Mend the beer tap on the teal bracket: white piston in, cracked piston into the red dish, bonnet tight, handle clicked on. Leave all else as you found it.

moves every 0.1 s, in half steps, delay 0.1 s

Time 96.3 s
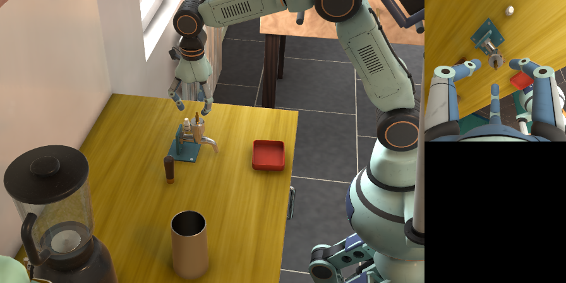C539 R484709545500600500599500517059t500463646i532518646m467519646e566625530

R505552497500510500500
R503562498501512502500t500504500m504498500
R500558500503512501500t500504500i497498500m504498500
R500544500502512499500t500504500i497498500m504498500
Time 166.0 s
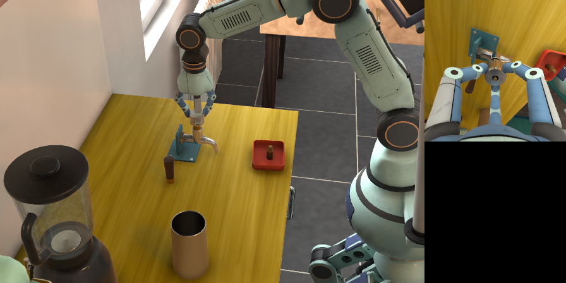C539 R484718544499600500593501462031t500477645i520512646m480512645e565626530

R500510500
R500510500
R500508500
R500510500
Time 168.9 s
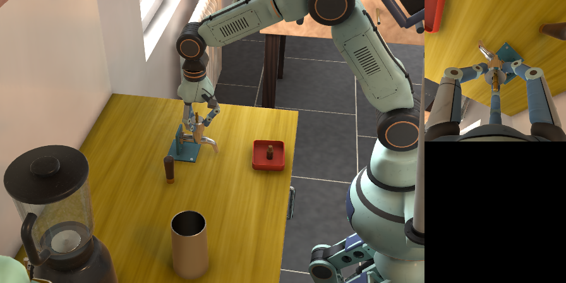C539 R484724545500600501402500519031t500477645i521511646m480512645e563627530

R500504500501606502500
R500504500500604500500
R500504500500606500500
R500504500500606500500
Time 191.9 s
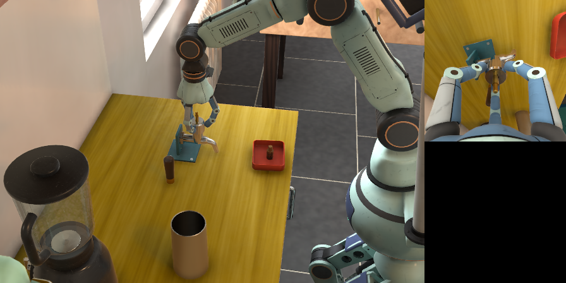C539 R484725544500600501543501410034t500475646i522512646m479512646e563627530

R500500500501612502500t500533480i461478469m538478470
R500498500501612502500i462479470m537479471
R499498498501612502500
R499498498500614500500i462479471
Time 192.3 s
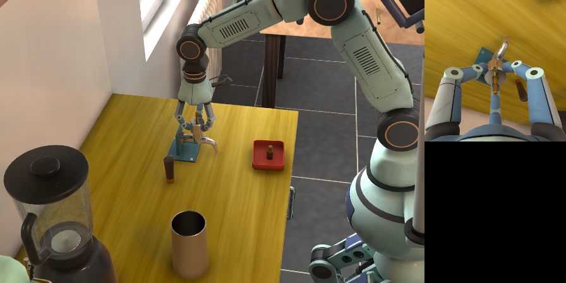C539 R484725545500600501473501404031t500477646i521511645m480512645e563627530

R499498498500612500500
R499498498501610502500
R501498497501612502500
R499498498501612502500
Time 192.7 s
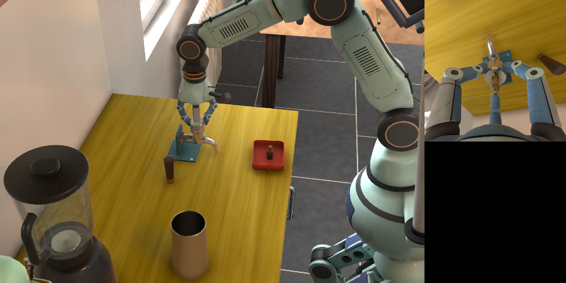C539 R484725545500600501410500456031t500477646i521511645m480512645e563627530

R499498498500612500500
R499498498500612500500
R499498498501608502500
R499498498501594502500
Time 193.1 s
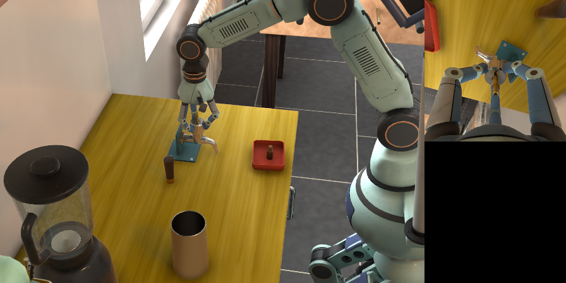C539 R485725545500600501411500546031t500477645i521511645m480512645e563627530

R499498498500576500500
R499498498500566500500
R499498498503564501500m536477471
R499498498503566501500
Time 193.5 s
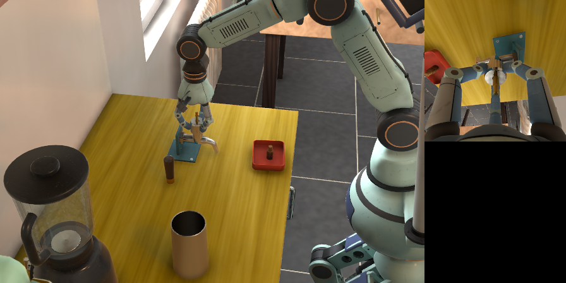C539 R485725544500600501446499584031t500477645i521511645m480512645e563627530

R497498499500566500500
R497498499500566500500
R497498499501564502500
R497498499501550502500t500531482i460482471m533474472
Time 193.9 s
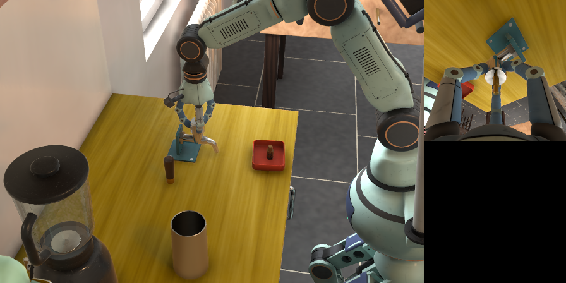C539 R485725544500600501486499599031t500477645i523509645m482515645e562628530

R500500500500490500500
Ri457486471m530470472
hold
R500500500
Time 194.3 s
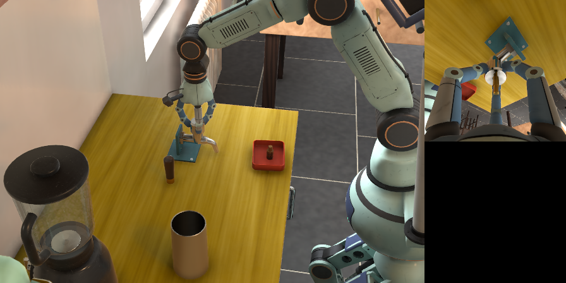C539 R485725544500600501487499599031t500477645i522510645m481514645e563627530

hold
hold
R500500500500508500500
R500500500500514500500i459484471m532471471
R500500500500518500500
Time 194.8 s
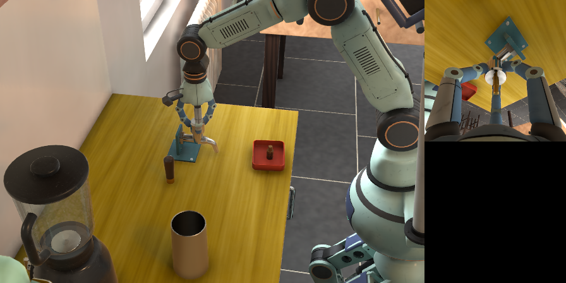C539 R485725544500600501490499599031t500477645i522509645m481514645e563627530

R500500500500518500500
Ri458486471m531470471
hold
Ri457487470m530469470
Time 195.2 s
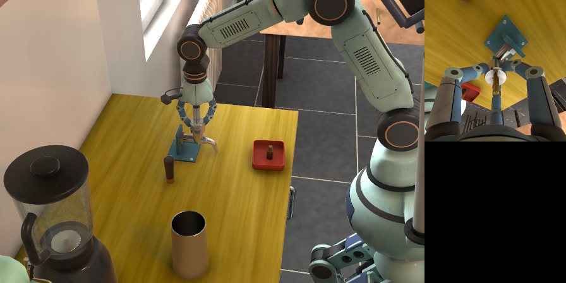C539 R485725544500600501497499600031t500477645i523509645m482514645e563627530

hold
R500500500500506500500
R500500500502512499500
R500500500502516499500i457488471m530468470
R500500500500518500500
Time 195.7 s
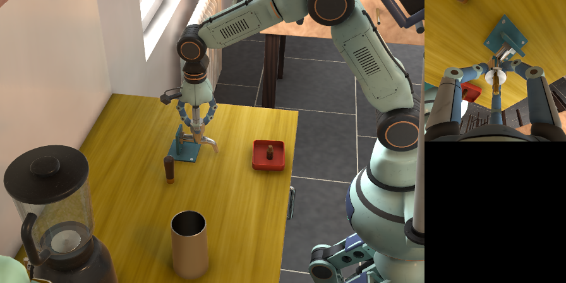C539 R485725544500600501501499600031t500477645i523509645m482514645e563627530

R500500500500518500500
R500500500500514500500t501531482i457489471m529467469
hold
hold
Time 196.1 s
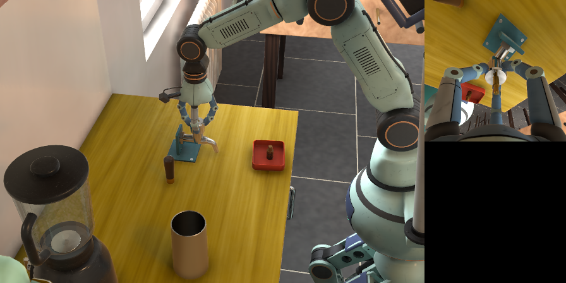C539 R485725544500600501509499600031t500477645i523509645m482514645e563627530

Rt501524487i464489478m527473476
R500500500500502500500t500509497i487496496m510491495
Rt500499500i501500500m499500500
R500498500500500500500t500497500i502502500m497501500
R498484501t500496500i503503500m495501500
R498466501499498498500t500492500i504506500m491502500
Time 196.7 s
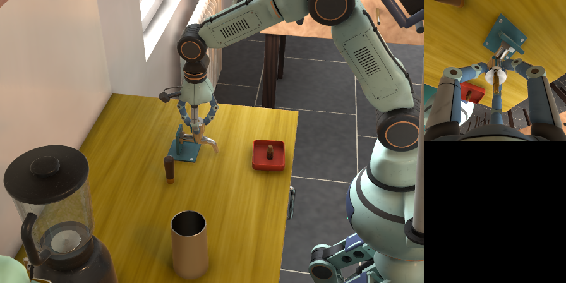C539 R485725544500600501509499600036t500474646i525509646m480516646e563627530

R500442500499494498500i504506500
R498428497500492500500m495501501
R489424481500490500500
R478432464500490500500t500500501i500501501m499499501
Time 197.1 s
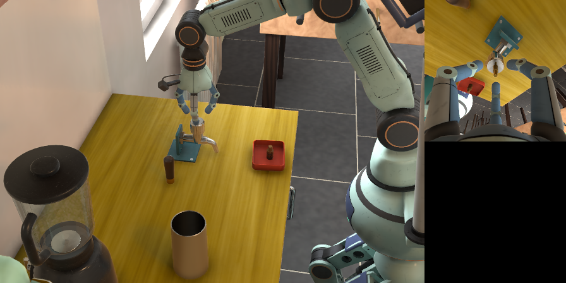C539 R484711544500600500504500600051t500466646i529516646m472518646e566625529

R465470444500490500500
R456516428499490498500
R452540421499490498500
R451546420500492500500
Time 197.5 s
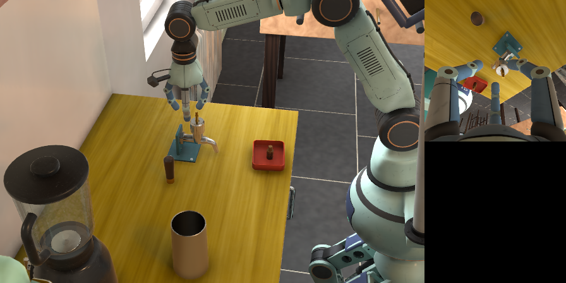C539 R478707533500600500497500600051t500467647i529516647m471517647e562627526

R458548427500492500500
R465552437498490501500
R478554460498490501500
R487550477498490501500
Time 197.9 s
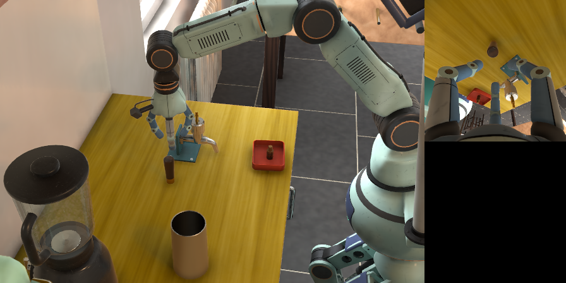C539 R468718516501600500489500599051t500467647i529516647m471517647e551636520

R494530492
hold
hold
hold
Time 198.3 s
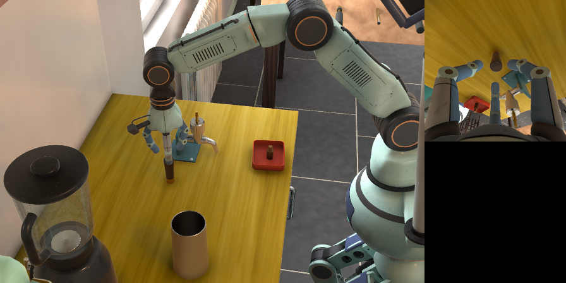C539 R467724514501600500486500599051t500467647i529516647m471517647e549637520

R500500500
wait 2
R499526503t500506500i495497500m505497500
R499552503
R499562503t500506500i494497500m505497500
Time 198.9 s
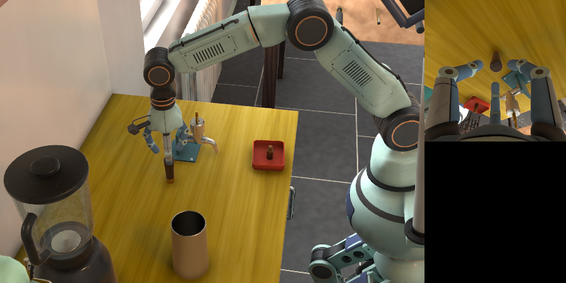C539 R467726514500600500486500599049t500468647i528516647m472516647e549638520

R500558500t500506500i494497500m505497500
R500546500t500506500i494497500m505497500
R500532500t500506500i494497500m505497500
R501516502t500506500i494497500m505497500
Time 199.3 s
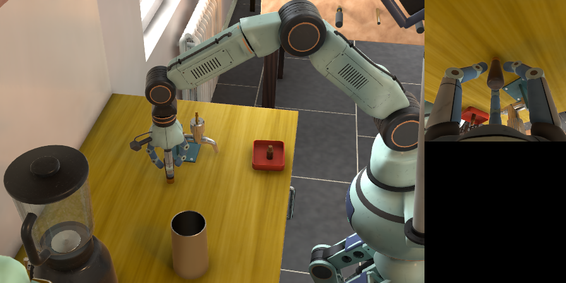C539 R466738515501600500486500599033t500476647i521512647m479512647e545641520

Rt500506500i494497500m505497500
Rt500506500i494497500m505497500
Rt500500499i499499499m503498499
Rt500513493i483489489m517490490
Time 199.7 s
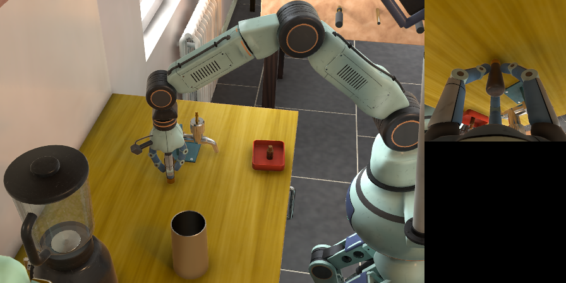C539 R467740515500600500486500599021t500482648i516510648m483510648e545642520

Rt500526485i469481476m531482477
Rt500528483i467481474m532482475
Rt500524486i470483478m529484479
hold
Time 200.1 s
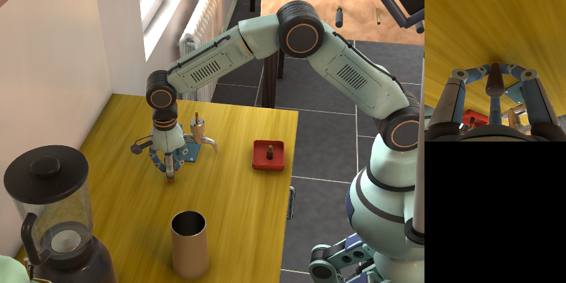C539 R467740515501600500486500599018t500484646i514509646m485509646e545642520

hold
R500478500500504500500
R500452500500508500500
R500428500500508500500
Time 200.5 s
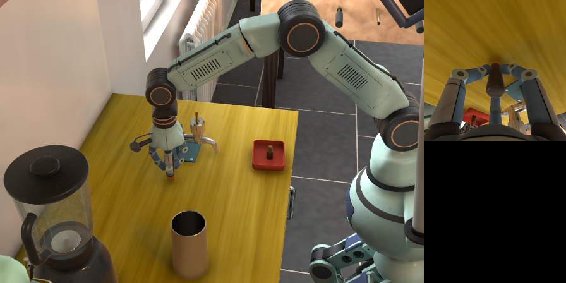C539 R467735515500600500489500599018t500484646i514509646m485509646e546640520

R501412502500510500500
R506404513500510500500t500526484i467481474m532481475
R516410528500510500500t500529481i464479469m535479470
R528420549500510500500t500532478i462477465m538478466
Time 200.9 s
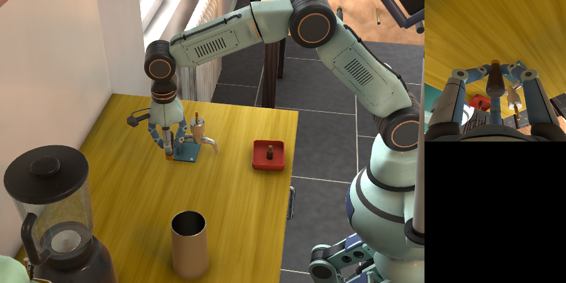C539 R468716518500600500496500600017t500484646i514509646m485509646e553634521

R538432564502510499500
R543440575502510499500
R546448575500510500500t500531479
R544458572500508500500
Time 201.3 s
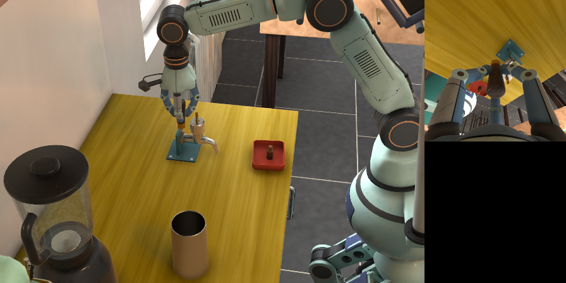C539 R476704531500600500503500600017t500485646i514509646m485509646e560628525

R539468565501508497500
R529494550501510497500
R518520531502510499500t500529481i464479469m536479469
R507520514t500524486i469482477m530482477
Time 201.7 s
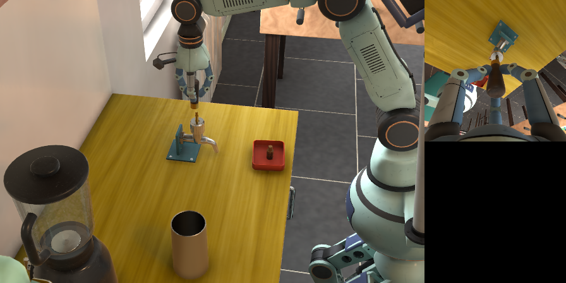C539 R484701544500600500510500599017t500485646i514509646m485509646e568624529

R502508503t500522487i471483478m529482478
R500500500500500500500
Rt500523487
R500500500
Rm529483478
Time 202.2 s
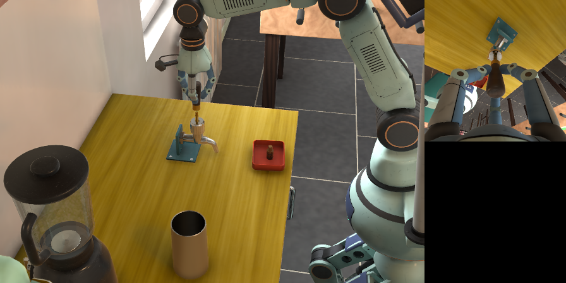C539 R484702544500600500511500599018t500484646i514509646m485509646e568624529

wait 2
R500502500
R499506498
R499508498502500499500
R499508498
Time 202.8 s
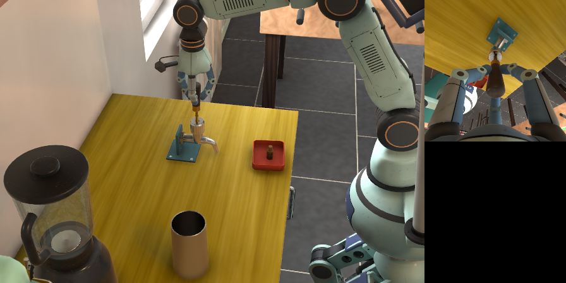C539 R484703544501600501511499599018t500484646i514509646m485509646e568624529

R500510500
R501512502
R501510502
R500510500
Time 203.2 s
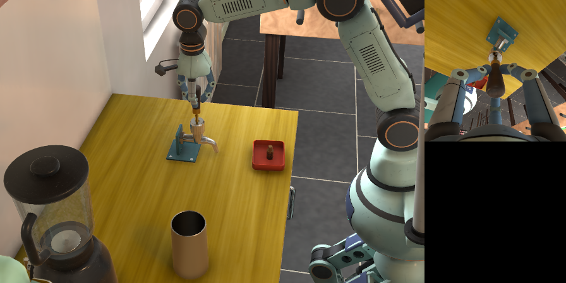C539 R484705544501600501511499599018t500484646i514509646m485509646e567625529

R500510500
R500508500
R500508500
R500510500
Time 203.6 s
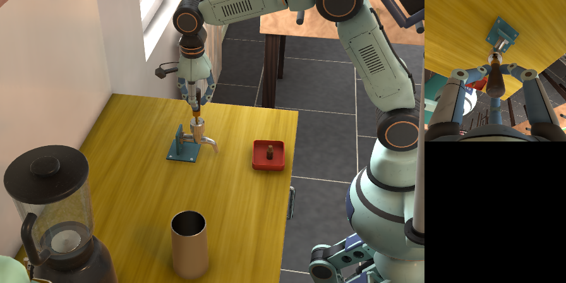C539 R484707544501600501511499599018t500484646i514509646m485509646e567625529

R500510500
R500512500t500524486i469482477m531482477
R500516500t500527483i466480472m534480472
R500520500t500530480i464478468m536479468
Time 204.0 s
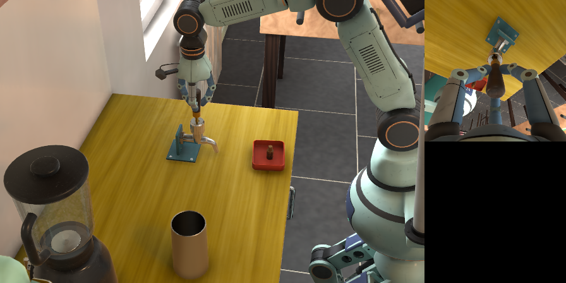C539 R484708544500600501511499599017t500484646i514509646m485509646e567625529

R500522500t500531479i462478466m538478466
R500526500t500531479i462478466m537478467
R498500501500500500500
R498500501
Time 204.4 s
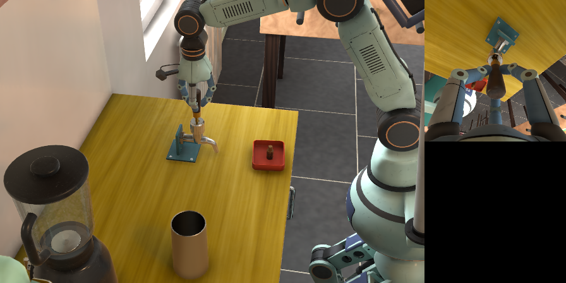C539 R484708544500600501511499599017t500485645i514509646m485509645e567625529

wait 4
R500500500
hold
hold
hold
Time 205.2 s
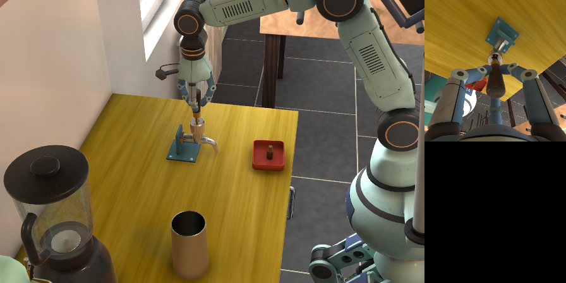C539 R484708544500600501511499599018t500484646i514509646m485509646e567625529

hold
Rt500517491i478487486m522487486
Rt500501500i499500500m501500500
Rt500498500i502501500m499501500
Rt500496500i503502500m497502500
Rt500490500i509505500m492504500
Rt500476500i521512500m479512500
Rt500476500i521512500m479512500
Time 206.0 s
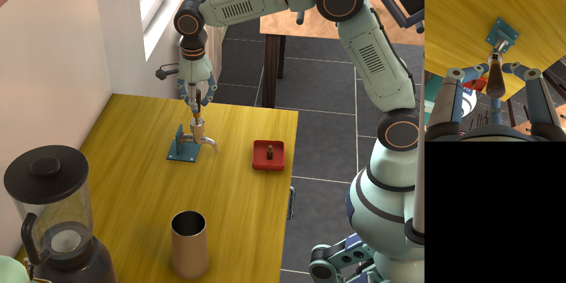C539 R484708544500600501511499599033t500476646i521513647m479513646e567625529

Rt500484500i515508500m486508500
hold
Ri502501500
hold
hold
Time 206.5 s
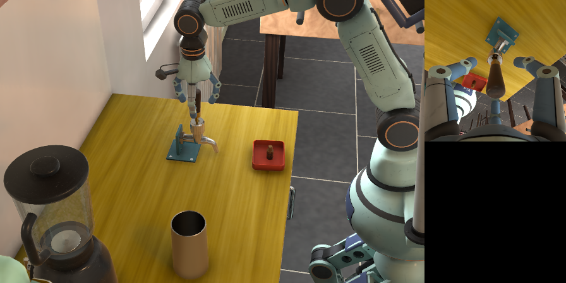C539 R484708544500600501511499599074t500455646i539523647m462522647e567625529

R500492500
R500478500
R500458500502500506500
R502440499502500518500
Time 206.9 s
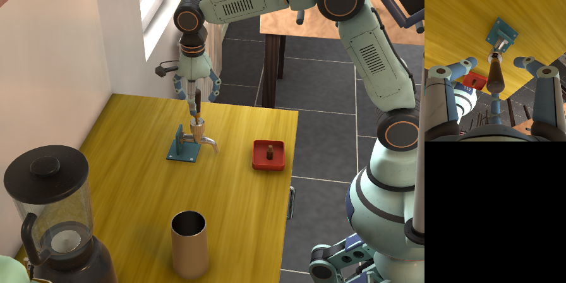C539 R484703544498600501511499599074t500455646i539523647m462522647e569623529

R506424498503500527500
R509412499506500530500
R528420495506500530500
R562444488506500530500
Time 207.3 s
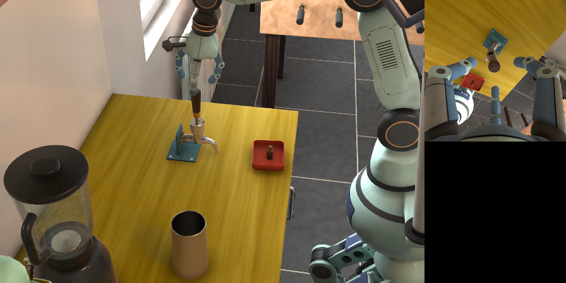C539 R485687544480598504511498599074t500455646i539523647m462522647e580618527

R586468485506500530500
R594482482506500530500
R588492484506500530500
R575496486503500529500
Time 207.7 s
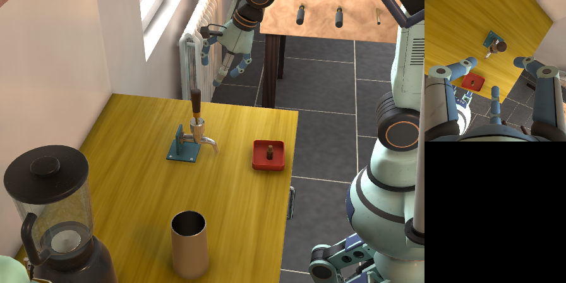C539 R503681541458590509512496599074t500455646i539523647m462522647e609612522

R551498490503500522500
hold
R503500501
hold
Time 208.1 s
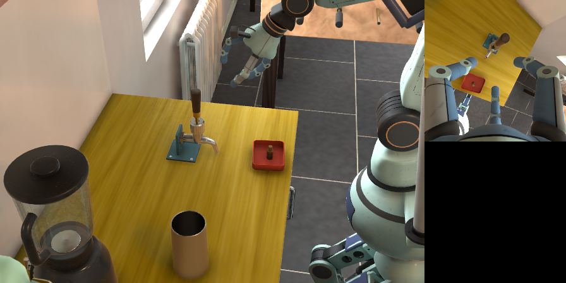C539 R511680539446584510512496599074t500455646i539523647m461522647e629613518

hold
R502500499
hold
hold
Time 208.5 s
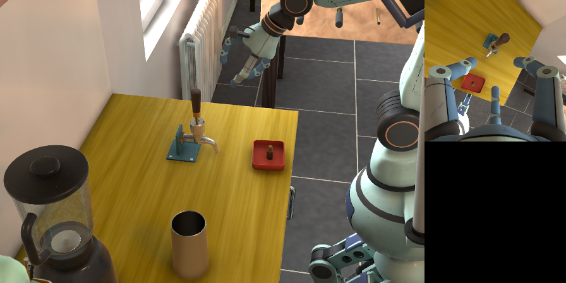C539 R511680539447584510512496599074t500455646i539523647m461522647e629613518

hold
hold
hold
hold
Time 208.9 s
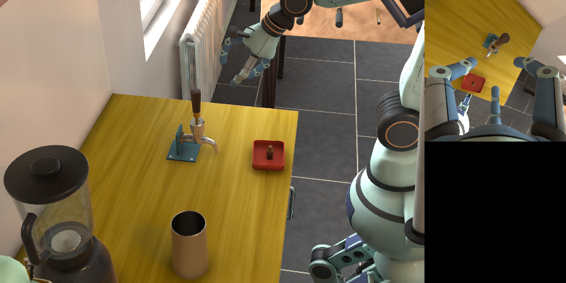C539 R511680539447584510512496599074t500455646i539523647m461522647e629613518

hold
hold
hold
hold
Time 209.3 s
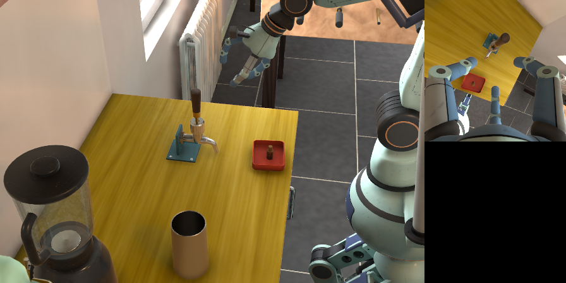C539 R511680539447584510512496599074t500455646i539523647m461522647e629613518

done
